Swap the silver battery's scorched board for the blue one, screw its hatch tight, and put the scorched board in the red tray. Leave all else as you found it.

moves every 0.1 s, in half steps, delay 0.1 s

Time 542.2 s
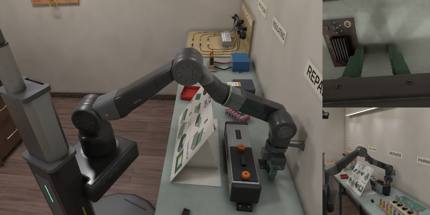C534 R592695416500600500485500401040e516589443

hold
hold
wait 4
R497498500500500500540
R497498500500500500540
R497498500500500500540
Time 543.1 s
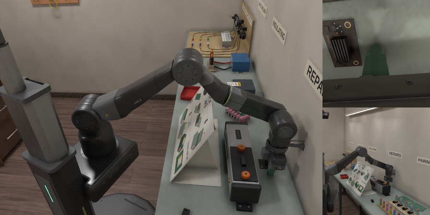C534 R592695416500600500485500401000e516590443

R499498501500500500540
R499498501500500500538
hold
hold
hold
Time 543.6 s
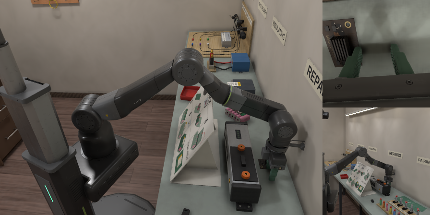C534 R592695416500600500485500401046e516590443

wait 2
R497476500
R500454506500500500494
R508456531
R519478557
R522502562
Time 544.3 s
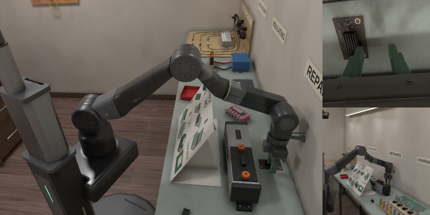C534 R593688420500600500485500401040e514587444

R517518551500502500500
R508528528
R503530511
R497524500
R497512500
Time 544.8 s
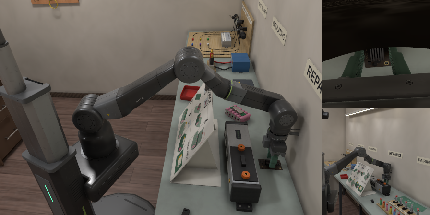C534 R597694429499600500484500401040e517591450

R499502499
hold
hold
R497498500499500499460
hold
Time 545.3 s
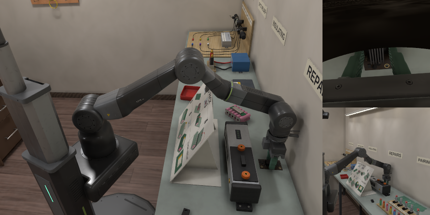C534 R597695429499600500484500401040e518592450

hold
hold
hold
hold
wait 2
R497470500
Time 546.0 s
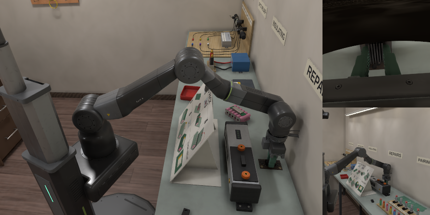C534 R597695429500600499484499401021e518592450

R497438500
R499406501
R499394507501498501500
R497390525501492501500
R494400551500486500500
